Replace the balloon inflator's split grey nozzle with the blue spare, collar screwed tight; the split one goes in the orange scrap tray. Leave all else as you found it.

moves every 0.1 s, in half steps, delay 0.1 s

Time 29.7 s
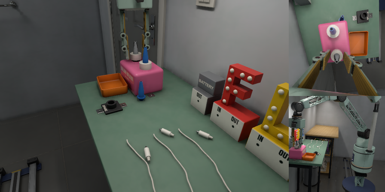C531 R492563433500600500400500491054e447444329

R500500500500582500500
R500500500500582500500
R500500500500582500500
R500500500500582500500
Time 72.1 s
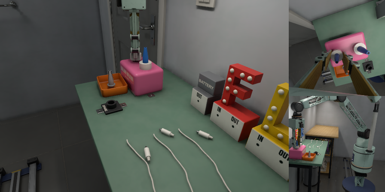C531 R493563433500600500495500400043e447444329

R500500500500580500500
R500500500500580500500
R500500500500580500500
R500500500500578500500
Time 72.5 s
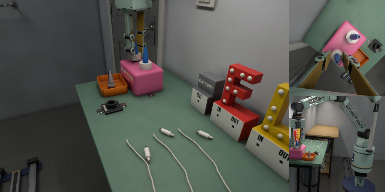C531 R493564433500600500439500420043e447444329

R500500500500578500500
R500500500500580500500
R500500500500580500500
R500500500500580500500
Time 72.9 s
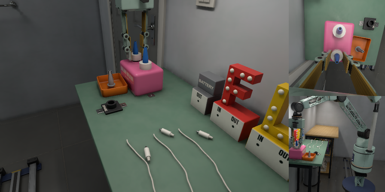C531 R493564433500600500403500474043e447444329

R500500500500580500500
R500500500500580500500
R500500500500578500500
R500500500500580500500
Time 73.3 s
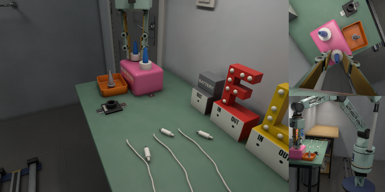C531 R493564433500600500403500526043e447444329

R500500500500580500500
R500500500500580500500
R500500500500580500500
R500500500500580500500
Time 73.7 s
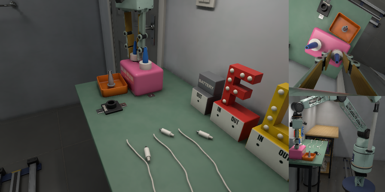C531 R493564433500600500434500575043e447444329

R500500500500578500500
R500500500500578500500
R500500500500580500500
R500500500500580500500
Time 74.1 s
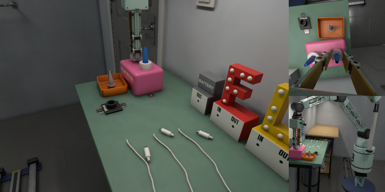C531 R493564433500600500487500599043e447444329

R500500500500580500500
R500500500500578500500
R500500500500578500500
R500500500500580500500
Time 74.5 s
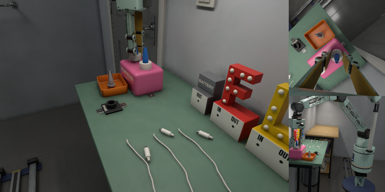C531 R493564433500600500544500590043e447444330

R500500500500580500500
R500500500500580500500
R500500500500580500500
R500500500500568500500
